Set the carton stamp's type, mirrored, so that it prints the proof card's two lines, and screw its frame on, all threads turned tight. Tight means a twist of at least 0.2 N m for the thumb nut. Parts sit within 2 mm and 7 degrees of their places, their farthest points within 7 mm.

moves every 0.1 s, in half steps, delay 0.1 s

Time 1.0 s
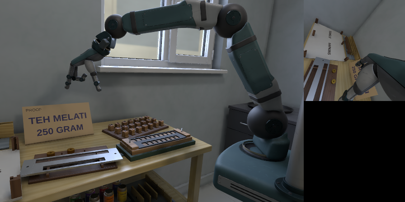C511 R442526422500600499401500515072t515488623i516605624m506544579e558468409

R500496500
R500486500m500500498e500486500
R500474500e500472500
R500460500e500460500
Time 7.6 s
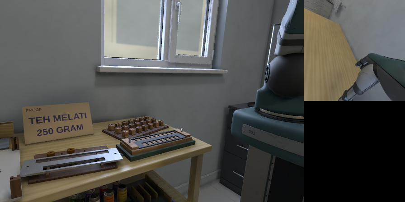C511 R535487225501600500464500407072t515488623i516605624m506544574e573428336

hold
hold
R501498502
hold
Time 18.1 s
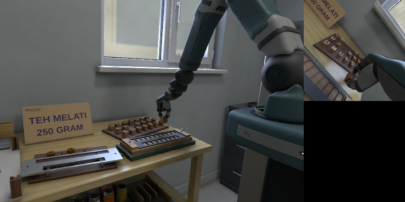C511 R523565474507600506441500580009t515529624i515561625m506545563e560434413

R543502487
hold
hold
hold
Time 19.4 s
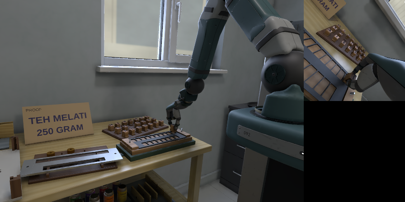C511 R530575471508600505444500583009t515529624i515561625m506545563e559440420

R500508500
hold
hold
hold
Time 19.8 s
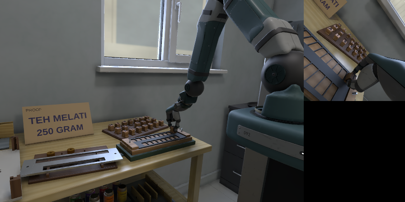C511 R530576471508600505444500583009t515529624i515561625m506545563e558440421

Rt501505499i501495499
Rt500501500i500499500
Rt500498500i500502500
Rt500496500i500504500
Rt500494500i500507500m500500502
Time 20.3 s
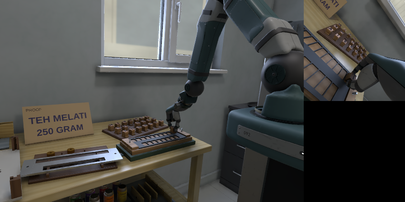C511 R530576471508600505444500583011t515528624i515563625m506545563e558440421

Rm500497504
Rt500498500m500500506
Rm500500506
R500484500m500500506
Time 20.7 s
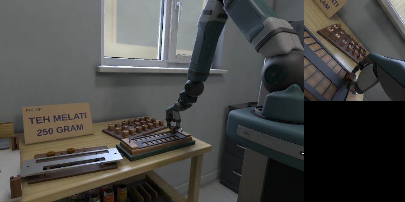C511 R530576471508600505444500583018t515523624i515569626m506543567e558440421

R497454504m500500505
R485430519m500499503
R466426544500498500500m500500502
R448442569499494498500
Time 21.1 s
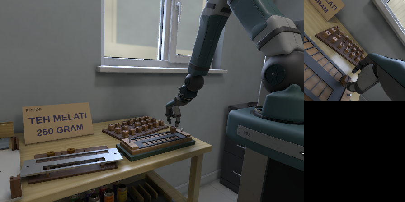C511 R528566474508600505444500583018t515523624i515570626m506543573e561434414

R436464585503490496500
R429490590504486495500
R429514590508484494500
R429528590508482494500
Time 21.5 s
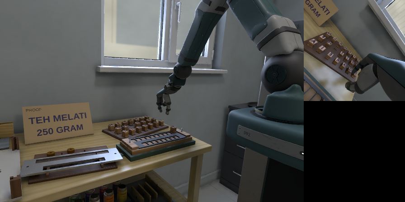C511 R517560489510599507439501579018t515523624i515570626m506543574e558438417

R431534589510482493500
R436534582510482493500
R443532572508484494500
R458524550506490495500
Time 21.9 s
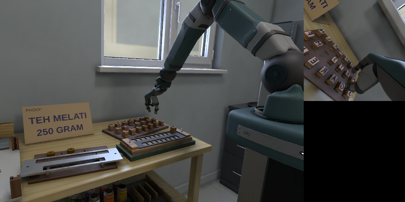C511 R504566507514598514429501571018t515523624i515570626m506543574e551451428

R479512524504494498500
hold
hold
hold
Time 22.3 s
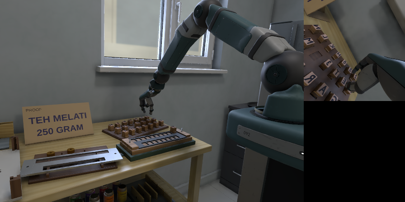C511 R499569514516597517426501567018t515523624i515570626m506543574e547458432

R502528504502500499500
R505552506504498498500
R509564509
R508552507i500498499
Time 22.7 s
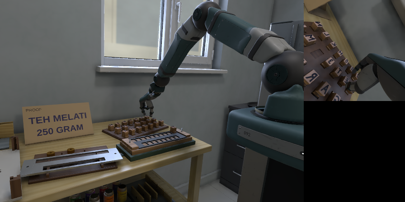C511 R499574515516597518425500567018t515523624i515570626m506543574e547461434

R507536505500502500500t500504500i500494499m500500499
R504520503i500495500m500500501
R501510502t500504500
R501504502t500504500i500497500
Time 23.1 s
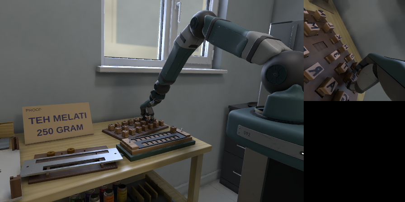C511 R501582516517597518426500567013t515526624i515566625m506543573e546467437

Ri500496500
Rt500503500
Rt499500500i500499500
Rt500504499i501496499m500500498
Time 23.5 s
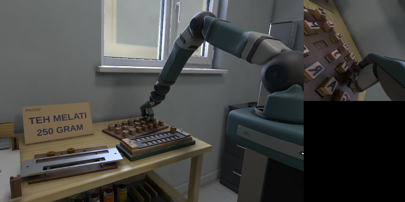C511 R501583516517597518426500567010t515529624i515563626m506543575e546467437

Rt500508498i501492497m500500497
R500494500t501510497i501491497m500500497
R499482498t501511497i501490497m500500497
R499456498i501491498m500500497
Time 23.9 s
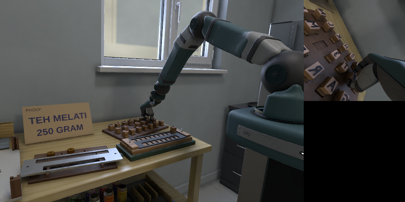C511 R501582516517597518426500567008t515530624i516562625m507543572e546467437

R504434498t501510498m500500497
R521424489500502500500m500500497
R545430477500504500500
R569456464502506499500i502490497m500500497
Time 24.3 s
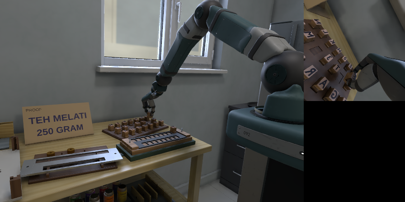C511 R503570515517597518426500568008t515530624i515562625m507543568e548459433

R584482457501506497500
R582498458500506496500m500500497
R568500465499506498500
R541502479499504498500
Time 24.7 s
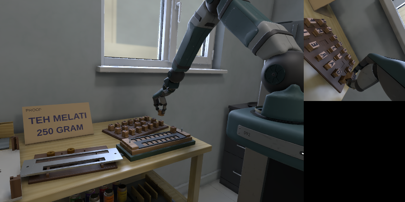C511 R520566505519596518430500571008t515530624i516562625m507544565e557446427

Rm500501498
hold
hold
hold
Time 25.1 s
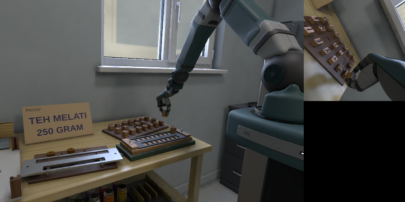C511 R522566504519596518430501572008t515530624i516562625m507544563e558445426

hold
B504500500
B515500500
B532500500
B547500499
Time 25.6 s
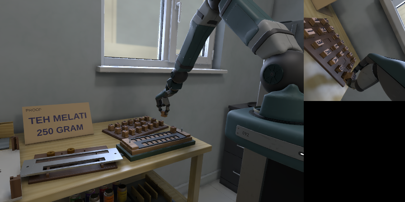C511 R519566503519597518430501571008t515530624i516562625m507545563e556445425

B556500499
B557500499
B553500500
B543500500
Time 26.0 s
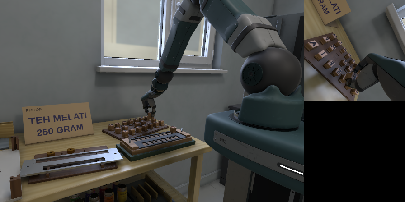C511 R501566490520596518430501572008t515530624i516562625m507545563e539445414

B528500500
hold
hold
hold
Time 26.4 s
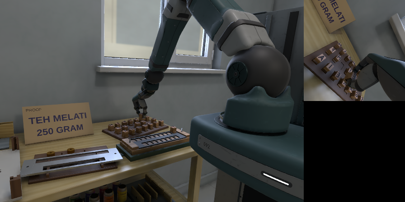C511 R493566485520596518430501572008t515530624i516562625m507545563e529445407

hold
hold
hold
R528500485500504500500
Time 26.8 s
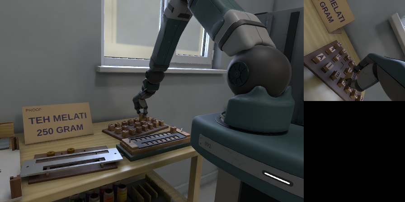C511 R493566485520596518430501572008t515530624i516562625m507545563e529445407

R556500469500508500500
R578498460500512500500
R589498454500514500500
R593500453500514500500
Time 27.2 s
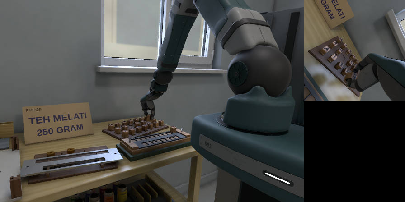C511 R504566479520596517435501576008t515530624i516562625m507545563e533442405

R593500454500516500500
R584500462500514500500
R569500467499512498500
R542500481499508498500
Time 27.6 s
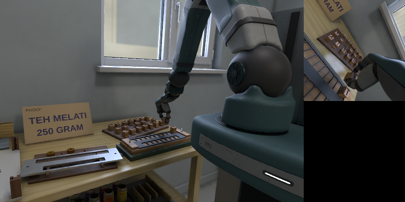C511 R521566469522596515443500582008t515530624i516562625m507545563e540436400

Rt502510497m500501500
hold
hold
hold
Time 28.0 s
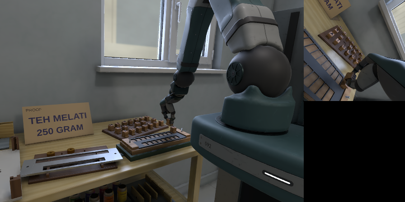C511 R525566468522596514445500583008t516530624i516562625m507545563e542435399

hold
R500518500499500498500
R500536500499498498500
R500542500
R500536500
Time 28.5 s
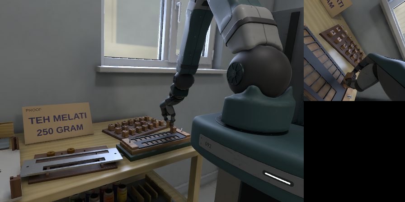C511 R525570468523596514444501583008t516530624i516562625m507545563e541439404

R499528498
R500520500
R500512500
R500506500
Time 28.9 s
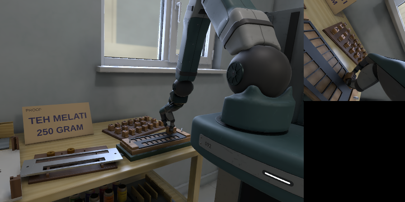C511 R525575468523596514444501583008t516530624i516562625m507545563e540441407

R500504500
hold
hold
hold
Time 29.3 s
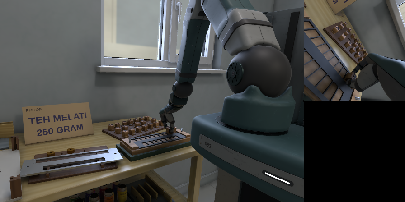C511 R525576468523596514444501583008t516530624i516562625m507545563e540442407

Rt500505499i500495499
Rt500501500i500499500
Rt500498500i500502500
Rt500496500i500504500
Rt500494500i500507500m500500502
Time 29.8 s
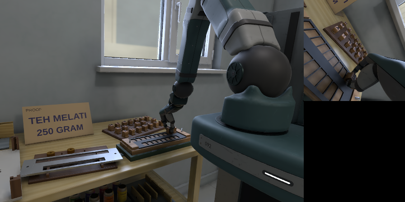C511 R525576468523596514444501583011t516528624i516564626m507545563e540442407

Ri500506500m500499506
Ri500503500
Rt499499500m499500506
R498482501m499500505
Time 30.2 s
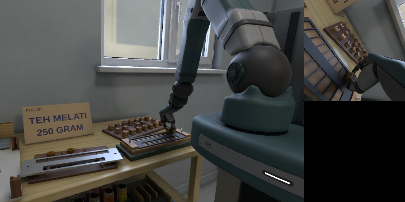C511 R525576468523596514444501583019t516523624i516570626m507544569e540442407

R495454503m500499504
R479432515500496500500m500499503
R454430533500492500500m500500502
R428444553500488500500
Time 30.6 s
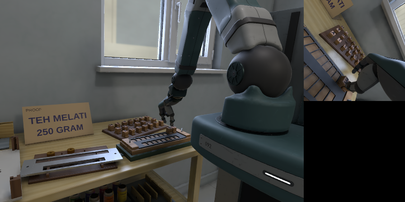C511 R522567470523596514442501582019t515523624i516570626m506543573e541437402

R413462563500486500500m500500501
R409480567500486500500
R407498568500488500500
R406514566501488502500
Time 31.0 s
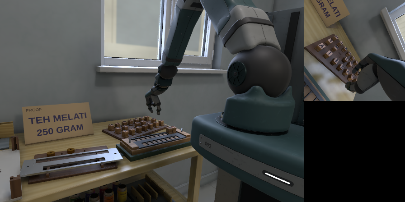C511 R506560483522596516435502576019t515523624i516570626m506544574e536438402

R406526566503488501500
R406530566503490501500
R406532566503490501500
R412530561503492501500
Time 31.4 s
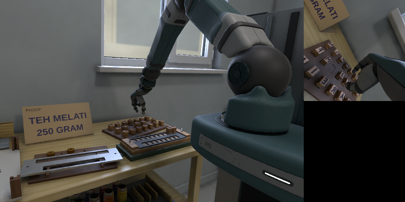C511 R487565497520596518429502571019t515523624i516570626m506543574e527450411

R422526554503492501500
R445518537
R472510516
hold
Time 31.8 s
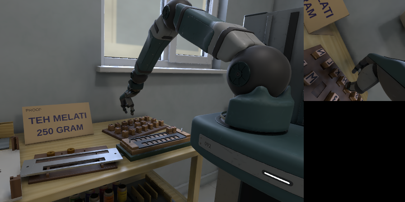C511 R473569507519596519426501567019t515523624i516570626m506543574e520463417

hold
hold
R503526505502498499500
R506550508504498498500
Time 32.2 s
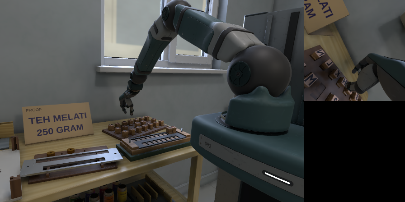C511 R473570507519596520426500567019t515523624i516570626m506543574e520464417

R510560511
R510550511t500501500i500498500
R508534507i499499500
R505522504t500505500i500494500
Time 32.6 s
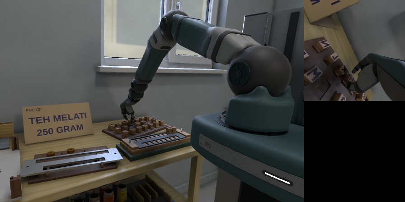C511 R475581509520596521426500567018t515524624i516569626m506543574e519471421

R502510504500500500500i500494500
Rt500504500i500493499
Rt500504500
R500500500t500504500i500497500
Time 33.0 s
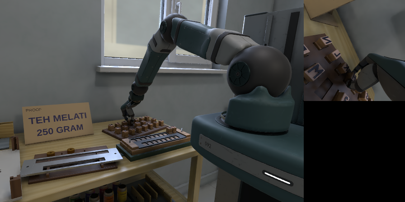C511 R475583510520596521426500567010t515528624i515563625m506543574e519474422

Rt500502499i500497499
Rt500506498i501493498m500500498
Rt501510497i502489497m500500497
R500494500i502491497m500500497
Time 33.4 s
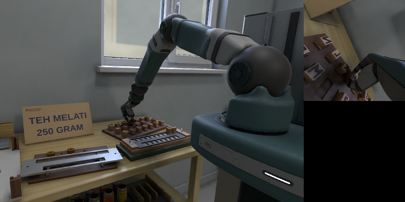C511 R475583510520596521426500567009t515529624i515562625m506544573e519474422

R499482498i502490497m500500497
R499452498m500500497
R504428495i501491497m500500497
R525420478501504502500
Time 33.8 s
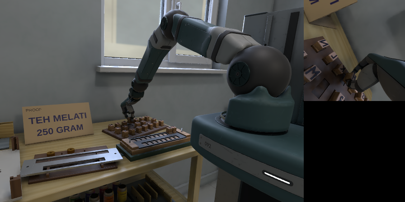C511 R475577509520596522426500567008t515529624i516561625m506544569e519471421

R549436455499506503500m500500497
R566462435498508501500
R578486424498510501500
R585498420496510502500t501510498m500500497
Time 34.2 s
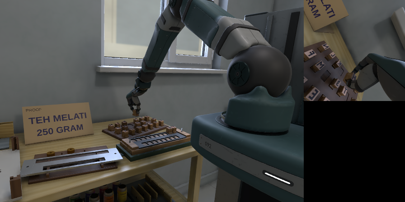C511 R487566497519596521429499571008t515529624i516561625m506544566e526452412

R585500420496512502500
R585500420496512502500
R585502420498512501500m500501498
R585502420498514501500
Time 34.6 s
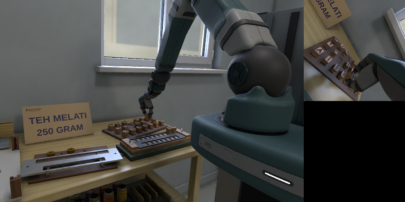C511 R502565483519596518435499576008t515529624i516561625m506544564e532444407

R583502421498514501500
R576500429498514501500
R563500443498512501500
R539500467
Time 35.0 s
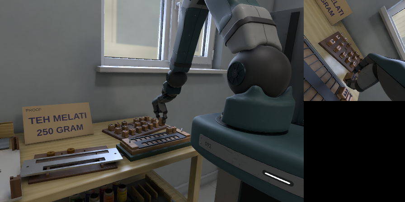C511 R517565467519597516442498581009t515529624i516561625m506545562e539436400

hold
hold
hold
hold
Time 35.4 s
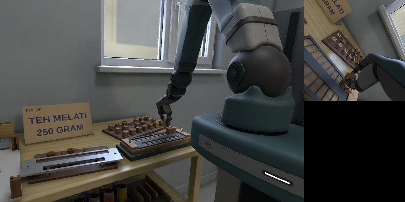C511 R520565464519597515443499582009t515529624i516561625m506545562e541435398

hold
R503500501
hold
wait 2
R499518503498502501500
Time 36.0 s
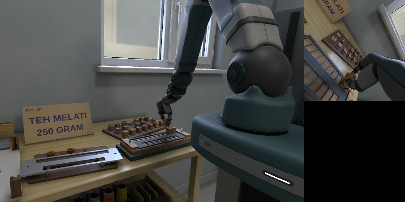C511 R521565465520597515444499583009t515529624i516561625m506545562e541435398

R499536503496504502500
R499544503
R500538500t502510497i501491498
R502528499
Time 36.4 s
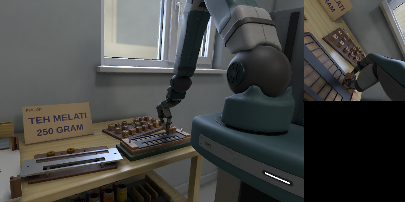C511 R521571465519597513445500584009t515529624i516561625m506545562e539438403

R500518500
R500512500
R500508500
R500506500
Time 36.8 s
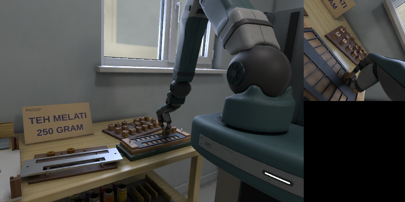C511 R521576465519597513445500584008t516530624i516562626m506545562e538441406

hold
hold
hold
Rt500505499i500495498
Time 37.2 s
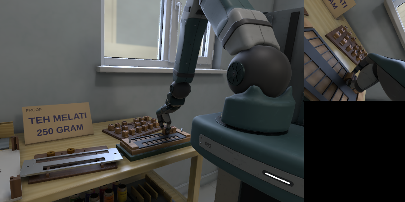C511 R521576465519597513445499583008t516530624i516562626m506545562e538442406

Rt500501500i500500501
Rt500498500i500502500
Rt500496500i500504500
Rt500493500i500508499m500500502
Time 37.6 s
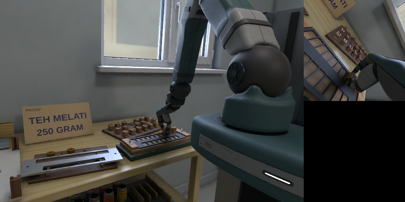C511 R521576465519597513445500583010t516529624i515564626m506545562e538442406

Rm500499507
Rt500498500i500504500m500500507
Rt499500500m500500506
R498482501i500499500m500500505
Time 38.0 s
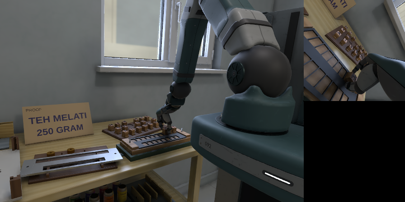C511 R521576465519597513445500584020t516523624i515571625m507544568e538442406

R496452500m500499504
R478426500500494500500m500499503
R450418499500488500500
R426418500500484500500
